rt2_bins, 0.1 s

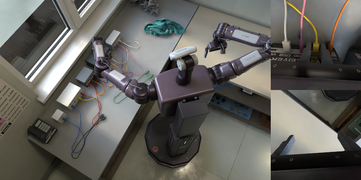R 329 -336 233, 0 0 -100, 0 100 0, 110. L 585 443 46, 2 2 -100, -74 67 0, 23. Base. Camera -437 278 1561, 43 -2 -90, -22 -97 -8

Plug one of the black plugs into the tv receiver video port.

0 128 128 128 128 128 128 0 124 128 138 128 128 124 195 128 128 128
